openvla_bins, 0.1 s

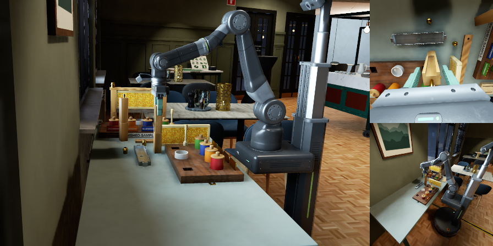R -120 -52 1649, -4 98 21, -26 -21 94, 57. Base. Camera 503, 4 -98 -22

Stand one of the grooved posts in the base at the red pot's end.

128 128 128 128 128 128 61 128 128 128
